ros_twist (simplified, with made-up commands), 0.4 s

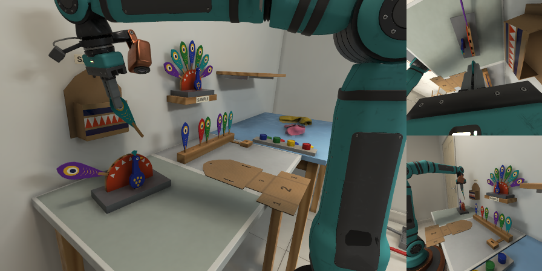R 597 144 1061, -1 -25 -97, 99 -10 2, 3. Camera 98 458 1150, 55 -78 -29, -81 -59 4

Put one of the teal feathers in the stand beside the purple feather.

twist: {linear: {x: 0.024, y: 0.211, z: -0.032}, angular: {x: -0.21, y: 0.04, z: -0.06}}
gripper: {position: 0.000}
